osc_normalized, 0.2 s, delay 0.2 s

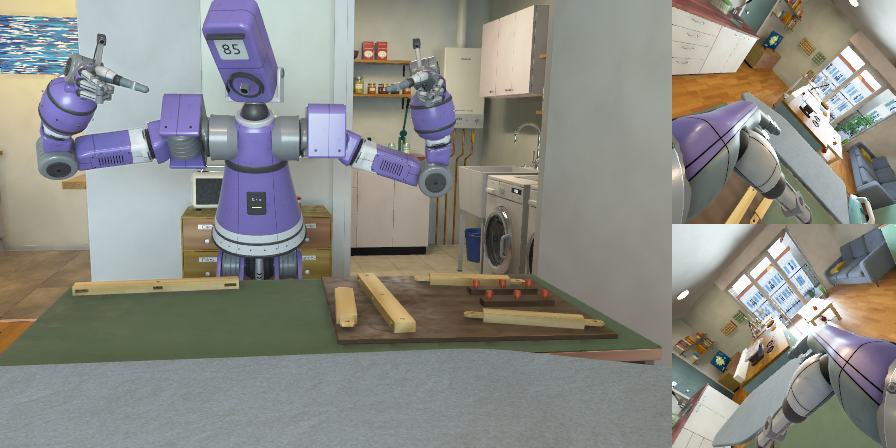R 483 -238 1292, 41 87 -27, 90 -44 -3, 72, tips 15 -12 123, 15 105 124, 6 43 75, -10 40 66. L 340 365 1299, 61 -73 -29, -72 -67 16, 72, tips 15 12 123, 15 -105 124, 6 -44 75, -10 -40 66. Base. Camera 1775 82 1243, -98 8 -17, 8 100 1

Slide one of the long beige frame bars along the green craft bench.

[-0.035, 0.113, 0.008, 0.328, 0.176, 0.105, -0.50, 0.000, 0.000, 0.000, 0.000, 0.000, 0.000, 0.000, 0.000, 0.000, 0.000, 0.000, 0.000, 0.000, 0.000, 0.000, 0.000, 0.000, 0.000, -0.49, 0.000, 0.000, 0.000, 0.000, 0.000, 0.000, 0.000, 0.000, 0.000, 0.000, 0.000, 0.000, 0.000, 0.000, 0.000]
